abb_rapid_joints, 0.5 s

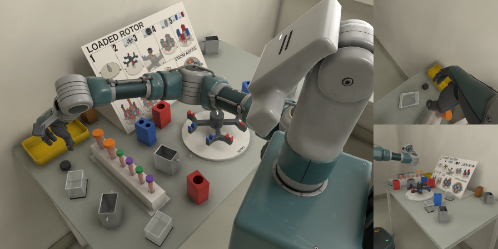R joints 77 23 -67 88 46 -86 54, 645 2 971, 0 0 -100, 100 7 0, 51, tips 15 14 125, 24 79 126, 6 79 126, -10 40 66, -22 39 60. Torso joints 641. Base. Camera 74 310 1583, 34 -62 -71, -88 -48 -1
MoveAbsJ [76.9,22.5,-66.9,88.4,46.1,-86.0,53.8], vmax, fine, tool0;
g_MoveTo 50.6;
Set_thumb [14.8,13.7,124.8];
Set_index [23.5,79.4,125.7];
Set_middle [6.4,79.3,125.7];
Set_ring [-9.9,40.0,65.8];
Set_little [-21.6,39.3,59.5];
Set_torso [641.2];
Set_base [0.0,0.0,0.0];

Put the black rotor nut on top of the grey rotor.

MoveAbsJ [72.0,19.6,-68.5,67.7,48.2,-65.7,34.7], vmax, fine, tool0;
g_MoveTo 49.7;
Set_thumb [14.8,15.3,124.3];
Set_index [23.6,78.9,124.7];
Set_middle [6.5,79.4,124.7];
Set_ring [-10.0,40.1,66.0];
Set_little [-21.5,39.0,59.6];
Set_base [-0.1,-0.1,0.0];
